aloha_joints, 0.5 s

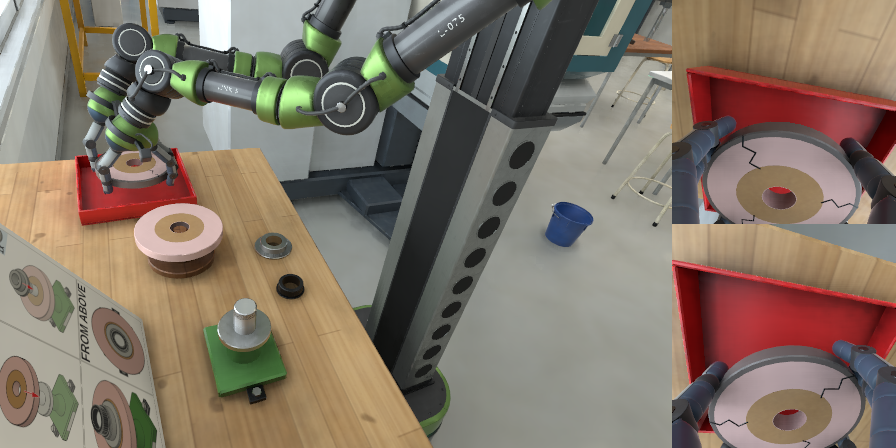R joints 15 14 85 25 -70 149, 592 -298 60, -8 10 -99, -96 -28 4, 107, tips 0 -63 146, 12 54 148, -12 69 145. L joints -43 34 54 -27 -60 -121, 571 -196 59, -4 -12 -99, 99 9 -5, 106, tips 0 63 145, 12 -54 148, -12 -68 146. Torso joints 743. Base. Camera 603 631 577, -43 -68 -60, -89 43 15
[-0.750, 0.590, 0.948, -0.475, -1.052, -2.120, 0.84, 0.000, 0.063, 0.145, 0.012, -0.054, 0.148, -0.012, -0.068, 0.146, 0.255, 0.249, 1.480, 0.432, -1.216, 2.602, 0.85, 0.000, -0.063, 0.146, 0.012, 0.054, 0.148, -0.012, 0.069, 0.145, 0.743, 0.000, 0.000, 0.000]

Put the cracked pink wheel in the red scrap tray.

[-0.759, 0.606, 0.877, -0.489, -1.000, -2.078, 0.73, 0.000, 0.059, 0.146, 0.012, -0.056, 0.147, -0.012, -0.055, 0.148, 0.258, 0.237, 1.441, 0.451, -1.174, 2.578, 0.73, 0.000, -0.059, 0.146, 0.012, 0.055, 0.148, -0.012, 0.057, 0.148, 0.743, 0.000, 0.000, 0.000]
